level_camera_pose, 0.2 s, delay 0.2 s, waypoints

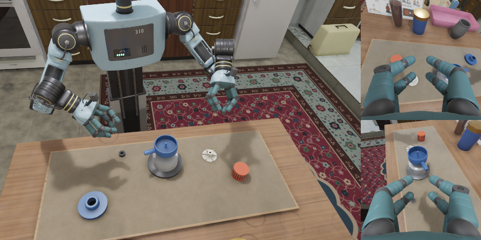R -189 659 565, 77 63 -7, -6 -3 -100, 28, tips 19 -21 131, 19 23 131, -19 23 131, -19 -23 131. L 189 606 629, -2 61 -79, -97 -19 -13, 19, tips 19 17 129, 19 -18 129, -19 -18 129, -19 18 129. Base. Camera 883, 5 73 68, 100 -7 0
R453665391577563493494497400028t500500500i500500500m500500500r500500500 L547652407498561421403481487019t500500500i500500500m500500500r500500500 B500500500

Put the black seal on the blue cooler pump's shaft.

R455680391562577490482502402027i500500501m500500501r500500501 L547672405507575435404487474029t500505502i500495502m500495502r500505502
